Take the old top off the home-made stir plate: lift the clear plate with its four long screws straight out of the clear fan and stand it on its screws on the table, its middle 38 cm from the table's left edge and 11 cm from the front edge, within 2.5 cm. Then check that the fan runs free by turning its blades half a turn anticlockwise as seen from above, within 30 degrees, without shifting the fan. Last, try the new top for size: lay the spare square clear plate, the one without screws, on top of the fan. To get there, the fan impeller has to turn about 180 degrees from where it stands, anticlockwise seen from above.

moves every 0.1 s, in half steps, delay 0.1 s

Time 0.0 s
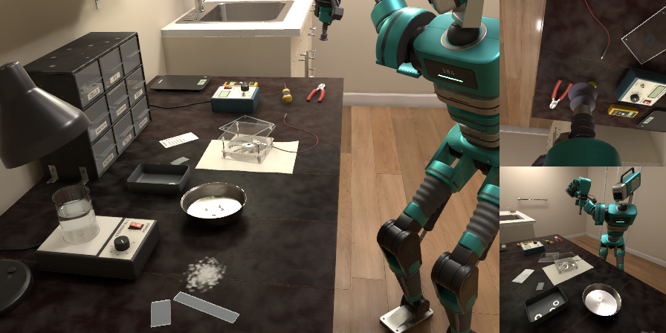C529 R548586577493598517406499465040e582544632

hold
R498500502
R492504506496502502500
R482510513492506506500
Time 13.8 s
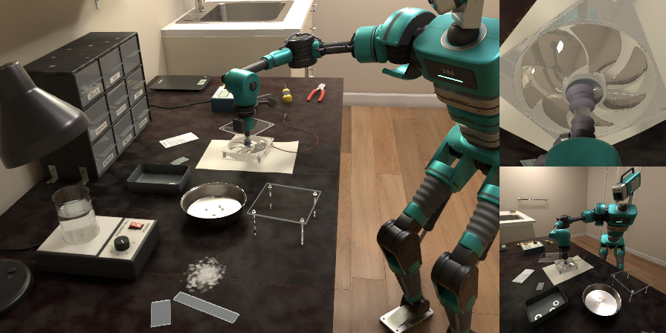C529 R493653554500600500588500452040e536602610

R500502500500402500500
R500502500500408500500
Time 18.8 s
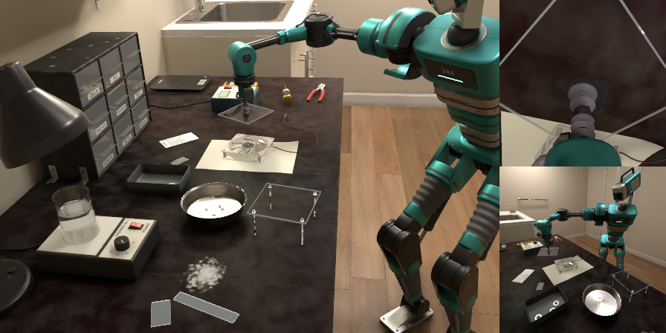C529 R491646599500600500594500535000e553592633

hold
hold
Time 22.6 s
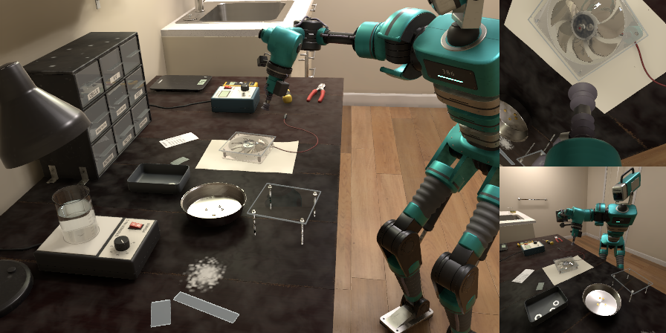C529 R508622551462592492570534563040e542592621

hold
hold
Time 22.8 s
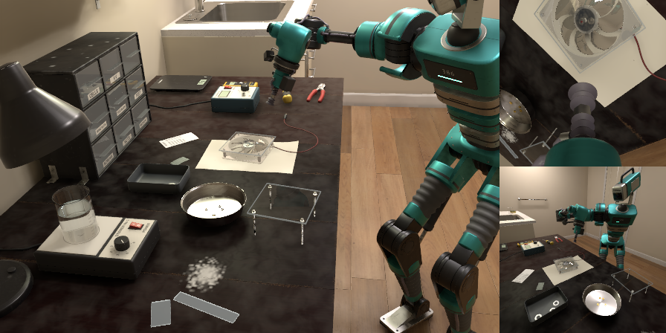C529 R510620550460591492569536563040e542592622

hold
hold
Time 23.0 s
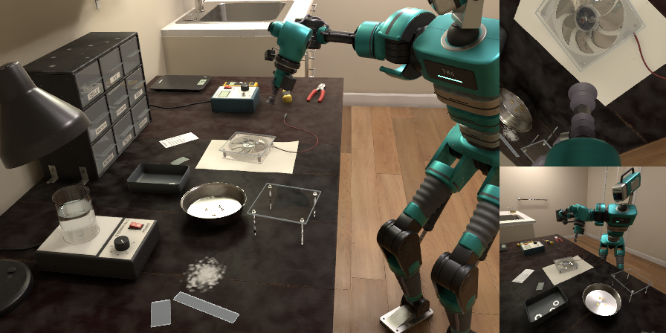C529 R510620550460591492569536563040e542592622

hold
hold
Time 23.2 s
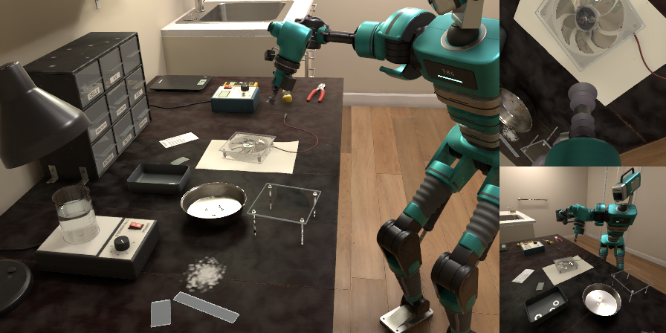C529 R510620550460591492569536563040e542592622

hold
hold
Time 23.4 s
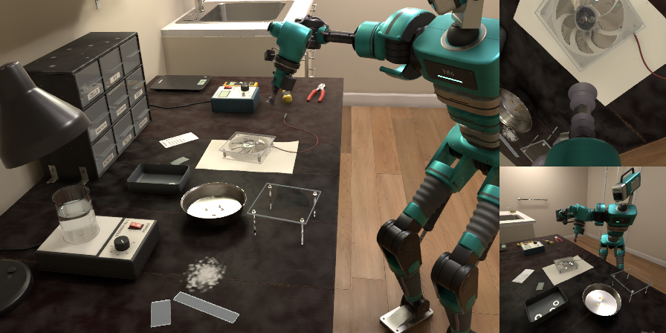C529 R510620550460591492569536563040e542592622

hold
hold
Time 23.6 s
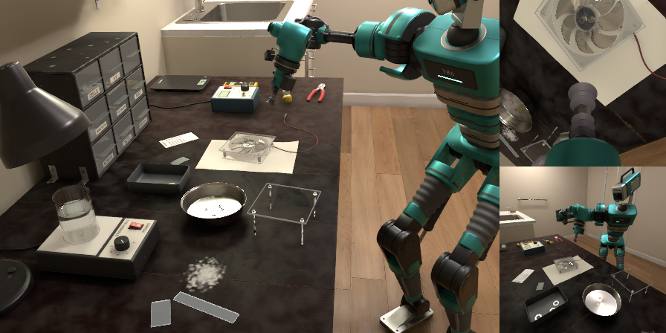C529 R510620550460591492569535563040e542592622

hold
hold
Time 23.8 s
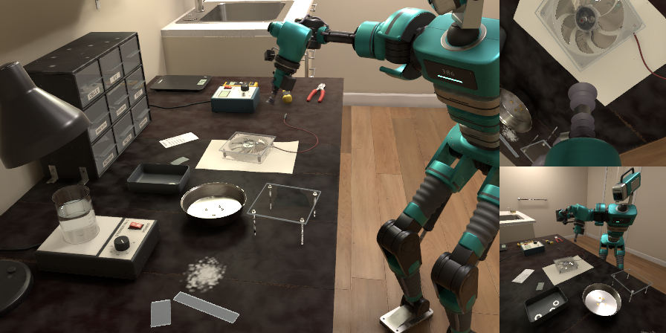C529 R510620550460591492569535563040e542592622

done
